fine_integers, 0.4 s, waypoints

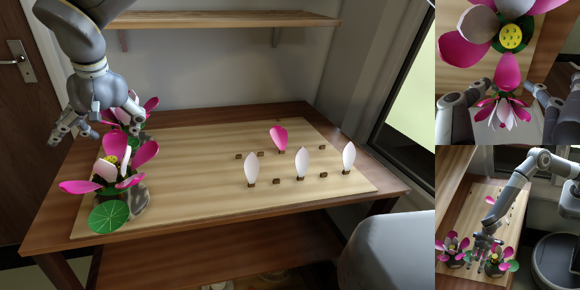R 525 541 171, 28 6 -96, -10 99 4, 69, tips 0 -47 176, 30 124 157, 0 45 179, -30 122 159. Camera -1 347 488, 81 -10 -57, -11 -99 2
52515,54061,17091,-1322,28534,708,6879,0,-4693,17594,3034,12399,15724,0,4516,17862,-3034,12207,15938

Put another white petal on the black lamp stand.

51990,47934,19816,1722,29008,1711,6965,0,-4769,17597,3034,12398,15723,0,4574,17865,-3034,12562,15585
